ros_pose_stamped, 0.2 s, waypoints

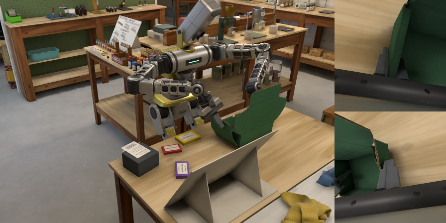R 544 -182 128, 44 35 -83, 0 -92 -39, 0. L 544 122 23, 43 0 -90, 0 -100 0, 9. Base. Camera 1436 -1091 842, -74 50 -46, 57 82 -1
right_pose: {position: {x: 0.5437, y: -0.1823, z: 0.1280}, orientation: {x: -0.955, y: 0.044, z: -0.221, w: 0.193}}
right_gripper: {position: 0.0000}
left_pose: {position: {x: 0.5436, y: 0.1223, z: 0.0227}, orientation: {x: -0.975, y: -0.001, z: -0.220, w: 0.002}}
left_gripper: {position: 0.0094}
base: {forward: 0.0000, left: 0.0000, turn_left: 0.000}

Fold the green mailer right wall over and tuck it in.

right_pose: {position: {x: 0.5444, y: -0.1557, z: 0.1339}, orientation: {x: -0.952, y: 0.044, z: -0.218, w: 0.210}}
right_gripper: {position: 0.0239}
left_pose: {position: {x: 0.5435, y: 0.1226, z: 0.0176}, orientation: {x: -0.974, y: -0.002, z: -0.227, w: 0.006}}
left_gripper: {position: 0.0071}
